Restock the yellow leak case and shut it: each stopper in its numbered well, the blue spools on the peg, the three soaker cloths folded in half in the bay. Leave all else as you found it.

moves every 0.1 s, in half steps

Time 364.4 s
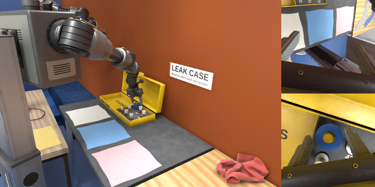C520 R494636584517594530588500452062e480546507 L432544584536577448516440422103e343478598

R491444495 L487542500514522499493
R474440484 L483550499515528497500
R456446471e553476479 L479556501517530498493
R441454464499498502500 L477558499517532498500
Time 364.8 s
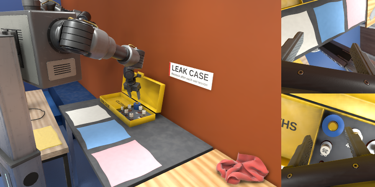C520 R489626581517594530587500452062e490541503 L429553584529582450502447415089e347478598

R435462459497494500500 L479556501518532500493
R436474458494486501500 L479556501517532498500e524512502
R438484459492478501500 L480556502517532498493e523514503
R444494461489474501500 L479558503517532498500e519520505
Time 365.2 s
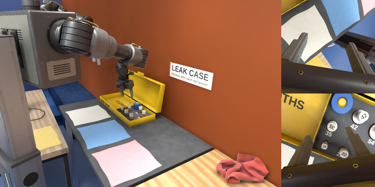C520 R476620572514595529592498461062e495540500 L424566585518588455479459411075e352480598

R445496463486474501500 L481558505518532500493e519522505
R445496463486472501500 L479558503518532500500
R447494464489472501500e494486511 L480558502518532500493
R447496464489472501500e494476513 L480556502518532497500e515524504
